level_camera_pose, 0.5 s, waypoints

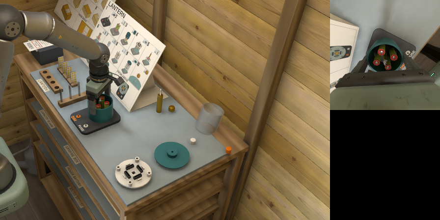R -160 1019 1169, 0 100 0, -41 0 -91, 94. Camera 1100, 5 66 75, 100 -8 0
R460755542500600500459500409094

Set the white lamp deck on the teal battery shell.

R460755542500600500459500409105
